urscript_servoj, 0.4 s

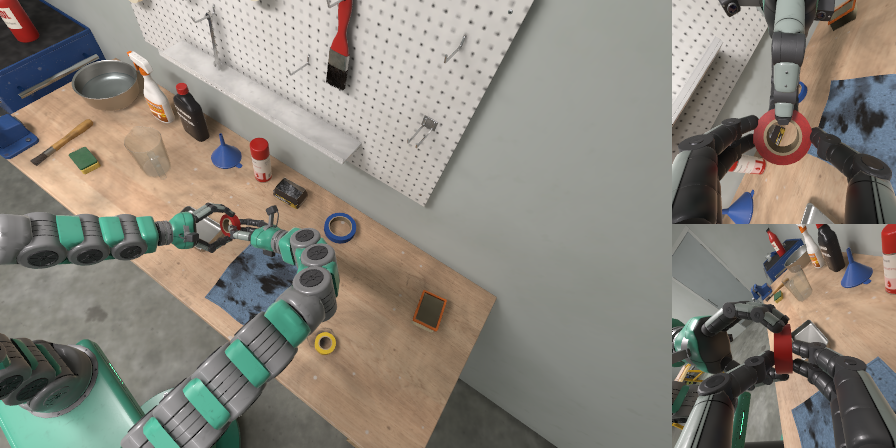R joints -16 14 10 15 50 31 24, 625 126 256, -24 88 -40, 82 -4 -57, 15, tips 0 -17 145, 12 15 146, -12 15 147. L joints 5 -3 11 36 -26 -5 34, 608 153 248, 86 -27 -43, -51 -48 -72, 54, tips 0 35 145, 12 -35 146, -12 -37 146. Camera 415 -352 1105, 41 31 -85, 70 -71 8
servoj([-0.2721, 0.2406, 0.1683, 0.2582, 0.8751, 0.5446, 0.4146]) # right
rq_move(225) # right
set_thumb([0.000, -0.017, 0.145]) # right
set_index([0.012, 0.015, 0.146]) # right
set_middle([-0.012, 0.015, 0.147]) # right
servoj([0.0828, -0.0473, 0.1912, 0.6255, -0.4486, -0.0873, 0.6015]) # left
rq_move(146) # left
set_thumb([0.000, 0.035, 0.145]) # left
set_index([0.012, -0.035, 0.146]) # left
set_middle([-0.012, -0.037, 0.146]) # left

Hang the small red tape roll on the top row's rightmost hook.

rq_move(255) # right
set_thumb([0.000, -0.005, 0.141]) # right
set_index([0.012, 0.006, 0.143]) # right
set_middle([-0.012, 0.004, 0.143]) # right
rq_move(133) # left
set_thumb([0.000, 0.038, 0.145]) # left
set_index([0.012, -0.038, 0.146]) # left
set_middle([-0.012, -0.040, 0.147]) # left
